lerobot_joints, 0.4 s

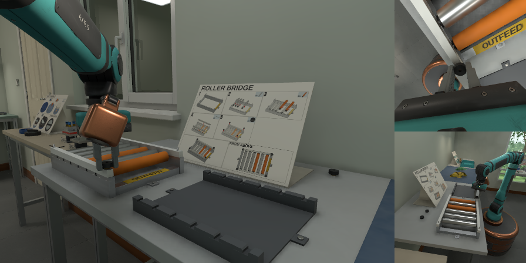R joints -28 -14 116 0 77 154, 461 213 78, 1 0 -100, 81 -58 0, 25. Camera 14 -207 248, 91 39 -16, 39 -92 -1
{"j1.pos": -28.1, "j2.pos": -13.5, "j3.pos": 116.0, "j4.pos": -0.1, "j5.pos": 77.0, "j6.pos": 153.8, "grip.pos": 23}

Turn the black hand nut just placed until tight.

{"j1.pos": -28.2, "j2.pos": -13.5, "j3.pos": 115.9, "j4.pos": -0.3, "j5.pos": 77.2, "j6.pos": 154.1, "grip.pos": 36}
